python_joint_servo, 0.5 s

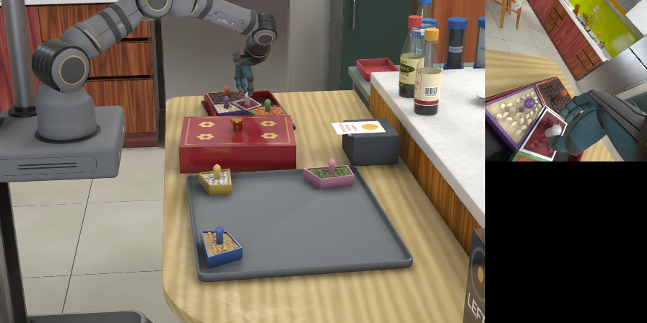R joints -36 57 -18 60 56 69 -107, 496 328 75, 4 -1 -100, -33 94 -2, 36, tips 13 13 104, 19 62 104, 5 60 105. Torso joints 477. Base. Camera 338 -1766 745, 6 92 -39, 100 -8 -1
arm.servo_j([-0.623, 1.003, -0.318, 1.041, 0.975, 1.209, -1.874])
arm.gripper.move(0.036)
arm.move_thumb(0.013, 0.013, 0.104)
arm.move_index(0.019, 0.062, 0.104)
arm.move_middle(0.005, 0.060, 0.105)
torso.move(0.477)
base.move(0.000, 0.000, 0.000)

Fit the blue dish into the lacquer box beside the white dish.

arm.servo_j([-0.597, 0.626, -0.409, 1.528, 1.033, 1.011, -1.777])
arm.gripper.move(0.041)
arm.move_thumb(0.013, 0.012, 0.104)
arm.move_index(0.020, 0.065, 0.105)
arm.move_middle(0.005, 0.066, 0.105)
